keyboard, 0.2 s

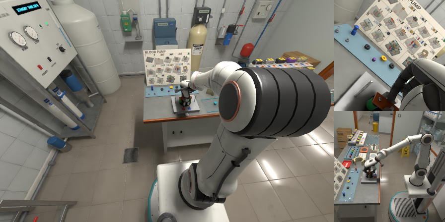R 133 588 615, 6 100 6, -17 -4 98, 8, tips 25 45 155, 26 84 157, 9 64 89, -14 60 80, -31 59 72. Base. Camera 671, 0 77 64, 100 0 0

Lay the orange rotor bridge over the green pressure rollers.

> f4 x8
